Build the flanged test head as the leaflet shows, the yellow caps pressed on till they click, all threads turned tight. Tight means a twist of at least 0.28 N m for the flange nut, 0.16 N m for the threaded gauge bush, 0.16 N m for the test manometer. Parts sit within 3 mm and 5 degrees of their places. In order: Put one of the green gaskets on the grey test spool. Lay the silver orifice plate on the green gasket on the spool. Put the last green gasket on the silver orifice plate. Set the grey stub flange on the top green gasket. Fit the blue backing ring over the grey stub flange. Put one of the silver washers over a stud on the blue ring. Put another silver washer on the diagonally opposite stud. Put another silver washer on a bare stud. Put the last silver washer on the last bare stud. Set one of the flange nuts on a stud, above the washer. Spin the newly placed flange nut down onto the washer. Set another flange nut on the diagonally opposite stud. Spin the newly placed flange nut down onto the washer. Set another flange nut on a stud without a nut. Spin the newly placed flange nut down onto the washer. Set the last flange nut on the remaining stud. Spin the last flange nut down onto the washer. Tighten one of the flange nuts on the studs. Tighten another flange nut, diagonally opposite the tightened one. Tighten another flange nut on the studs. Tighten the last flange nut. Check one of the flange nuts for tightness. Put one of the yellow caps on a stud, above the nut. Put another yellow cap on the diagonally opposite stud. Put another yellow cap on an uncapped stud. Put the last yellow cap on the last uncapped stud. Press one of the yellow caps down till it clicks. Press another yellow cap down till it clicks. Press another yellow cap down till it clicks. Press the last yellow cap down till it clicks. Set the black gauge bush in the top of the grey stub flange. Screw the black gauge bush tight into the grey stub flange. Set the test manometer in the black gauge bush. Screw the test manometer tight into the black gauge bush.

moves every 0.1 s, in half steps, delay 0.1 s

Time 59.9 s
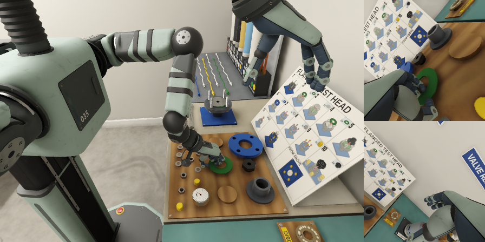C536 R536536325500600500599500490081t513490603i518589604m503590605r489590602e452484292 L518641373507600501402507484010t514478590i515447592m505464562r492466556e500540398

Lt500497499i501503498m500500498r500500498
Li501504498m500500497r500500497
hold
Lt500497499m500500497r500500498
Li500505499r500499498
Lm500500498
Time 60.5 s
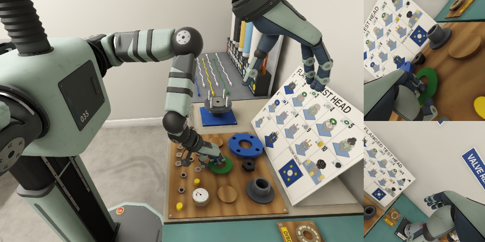C536 R536536325500600500599500490081t513490603i518589604m503590605r489590602e452484292 L518641373507600501402507484009t514476590i515447591m505463559r492466552e500540398

hold
L497498501i501505498m500500498r500499498
L497496501
L499494502
L499488502
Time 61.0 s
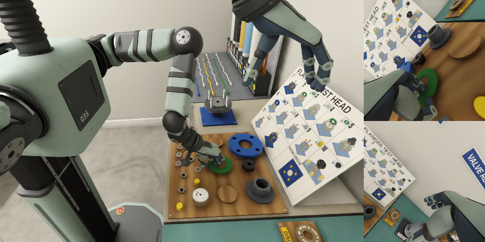C536 R536536325500600500599500490081t513490603i518589604m503590605r489590602e452484292 L518641373507600501402507484009t514476590i515447592m505463556r492465550e499540398

L499474504t500498499i500504498
L498456510
L500438528i501504498
L502426548
L506424571499500502500
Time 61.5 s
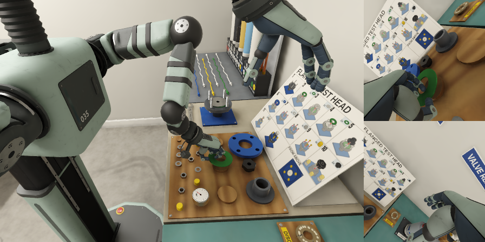C536 R536536325500600501599500490081t513490603i518589604m503590605r489590602e452484292 L519628379507600501402507484008t514476590i515447592m505463556r492465550e498528406

L507430585e483438618
L508438594
L509446596
L509450596
L508452598499500502500
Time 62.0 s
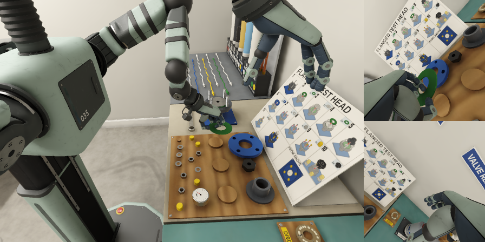C536 R536536325500600500599500490081t513490603i518589604m503590605r489590602e452484292 L521614401506600501401506484008t514476590i515447592m505463556r492465550e489514439

L509456601e412506650
L510462603
L512468606
L512472606m500499499
L510482605t501497499i501506497r500500499
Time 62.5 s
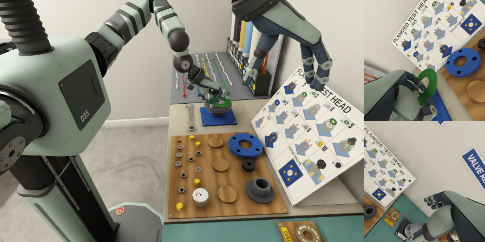C536 R536535326500600500599500490081t513490603i518589604m503590605r489590602e452484292 L524604429505600500401505484008t514476590i515447592m505463556r492465549e462521474

L510494605m500499498r500500498
L509516596t501496498i501507496
L509534581t500495498m500500498r500499498e446596532
L504540553501500503500t500494498i501508496e470570516
L500538526e487534506
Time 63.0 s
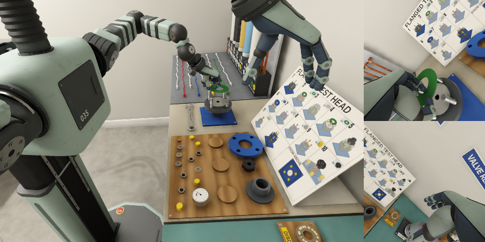C536 R536536326500600500599500490081t513490603i518589604m503590605r489590602e452485292 L526607453504600499401504484009t515476591i515447591m505462553r492464547e445544486

L499522508e498510499
L498506499501500498500
hold
hold
hold
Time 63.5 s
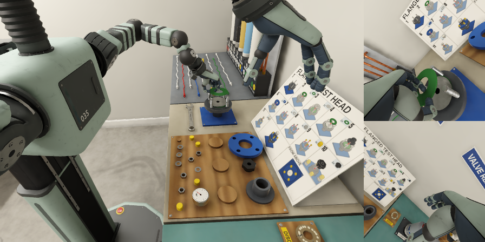C536 R536536325500600500599500490081t513490603i518589604m503590605r489590602e452484292 L527612456504600500401504484009t515476591i515447591m505462553r492464547e444546486

hold
L497498497
L496496494
hold
hold
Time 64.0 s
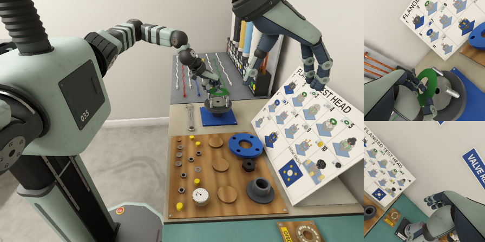C536 R536536326500600500599500490081t513490603i518589604m503590605r489590602e452484292 L526611455504600500401503484009t515476591i515447591m505462553r492464547e444546486

hold
L499502497501500496500
L499504497505500493500
L497504497506500491500
L497504497506500491500
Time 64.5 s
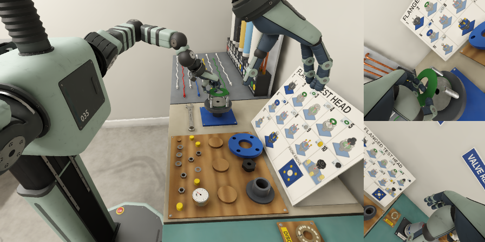C536 R536536326500600500599500490081t513490603i518589604m503590605r489590602e452484292 L527612455507600502402508484009t515476591i515447591m505462553r492464547e443547487

L496506499
L498506499501500496500
L499510497
L499514497
L498524499
